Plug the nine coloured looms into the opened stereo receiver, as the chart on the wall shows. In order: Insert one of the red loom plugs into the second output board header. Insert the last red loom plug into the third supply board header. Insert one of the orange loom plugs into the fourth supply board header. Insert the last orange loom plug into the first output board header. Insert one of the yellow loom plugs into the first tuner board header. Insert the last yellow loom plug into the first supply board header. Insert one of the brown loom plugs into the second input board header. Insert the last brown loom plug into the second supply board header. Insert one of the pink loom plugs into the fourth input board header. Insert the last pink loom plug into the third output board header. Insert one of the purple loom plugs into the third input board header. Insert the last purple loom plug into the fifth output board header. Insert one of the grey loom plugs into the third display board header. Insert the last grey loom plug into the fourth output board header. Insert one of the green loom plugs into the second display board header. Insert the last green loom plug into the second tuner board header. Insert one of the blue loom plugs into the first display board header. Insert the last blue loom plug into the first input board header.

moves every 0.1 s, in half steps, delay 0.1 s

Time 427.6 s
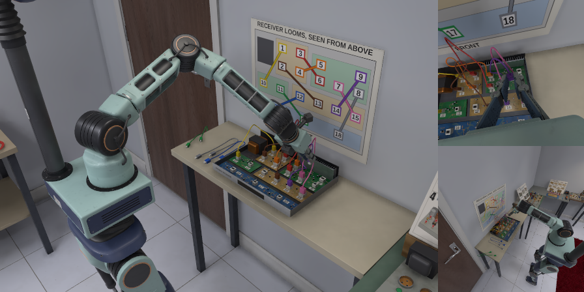C533 R564710553546577545572497431015e466613558

R549530508525510479500
R531554505518508486500
R512568504508504493500
R500564503
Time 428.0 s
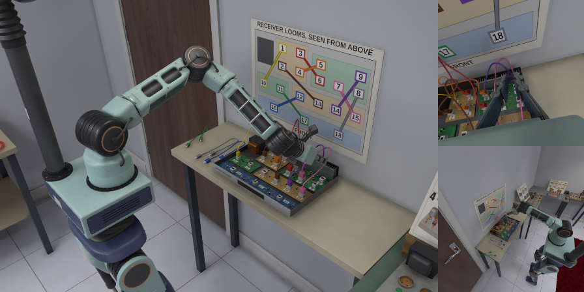C533 R574716554558561553567500426015e473622555

R500548500
R498528499
hold
hold
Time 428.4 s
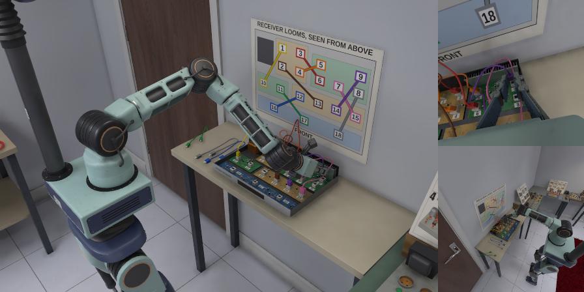C533 R575726555560560553567500425015e476630554

hold
hold
hold
hold
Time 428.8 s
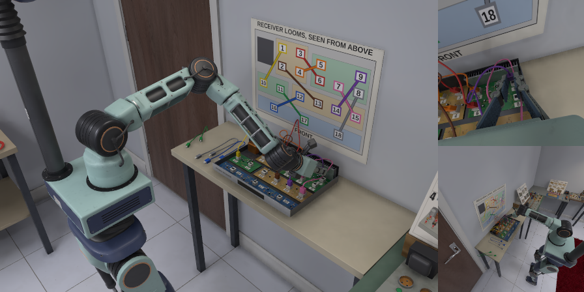C533 R575726555559560553567500426015e476630554

R500506500
R500512500
R500514500
R500514500
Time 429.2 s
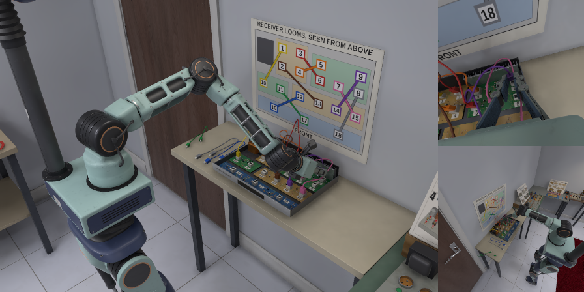C533 R575727555559560553567500426015e476631554

R502512501499500502500
R502510504
R502510504
R502510504
